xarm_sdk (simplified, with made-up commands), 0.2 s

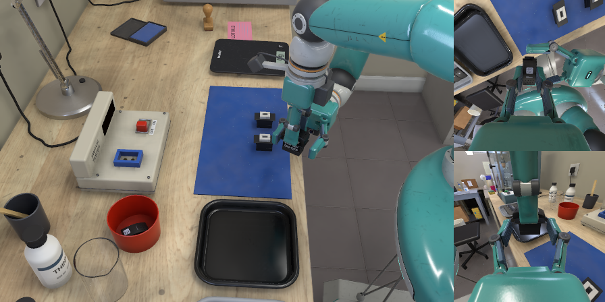R 459 -43 126, 34 94 1, 94 -34 0, 66. L 461 -41 161, 2 1 -100, -36 -93 -2, 23. Camera 464 572 721, 14 -68 -72, -98 -21 0
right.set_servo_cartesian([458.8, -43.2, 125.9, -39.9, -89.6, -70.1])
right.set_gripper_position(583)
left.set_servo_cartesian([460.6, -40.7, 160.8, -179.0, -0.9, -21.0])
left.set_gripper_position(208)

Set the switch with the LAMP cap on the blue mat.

right.set_servo_cartesian([452.5, -60.6, 125.5, -38.4, -89.6, -71.6])
left.set_servo_cartesian([460.7, -40.2, 160.5, -179.0, -0.9, -21.0])
left.set_gripper_position(0)
